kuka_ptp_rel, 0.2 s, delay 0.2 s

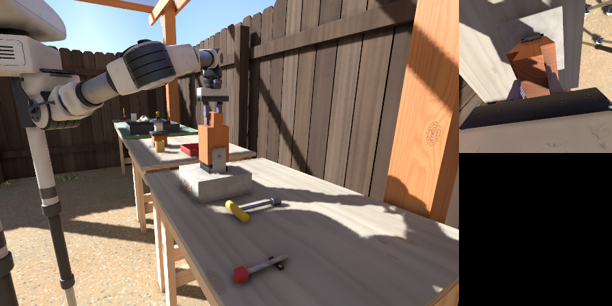R joints 44 106 -77 101 -72 99 138, 719 74 272, 0 1 -100, -98 -21 0, 38. Torso joints 621. Base. Camera 518 -798 358, 28 93 -23, 96 -29 1

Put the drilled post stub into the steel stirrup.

PTP_REL {A1 0.06, A2 -0.38, A3 -0.47, A4 0.36, A5 -0.43, A6 -0.45, A7 0.08}
GRIP(27.8)
